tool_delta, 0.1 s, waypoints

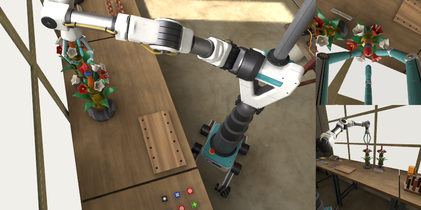R -312 836 693, 1 100 0, 20 0 -98, 40, tips 0 -26 200, 23 13 199, -23 13 199. Base. Camera 1289, 1 87 49, 100 -1 0

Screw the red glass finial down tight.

R500500513499499473501t500500500i500500500m500500500 B500501500
